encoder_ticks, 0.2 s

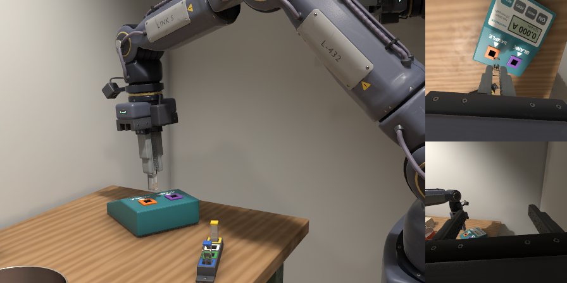R joints 34 -41 18 132 86 44 84, 371 -175 424, 90 43 -7, 43 -90 -5, 110. L joints -8 45 -7 65 -15 78 5, 570 209 123, -10 0 -99, -6 -100 0, 12. Torso joints 456. Camera -22 853 350, 57 -80 -20, -82 -58 0
2432,1584,2254,3547,3031,2547,3004,110,1954,2565,1966,2782,1878,2935,2101,12,456

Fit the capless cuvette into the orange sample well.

2432,1584,2254,3547,3031,2547,3004,110,1962,2595,1985,2739,1857,2952,2009,0,456
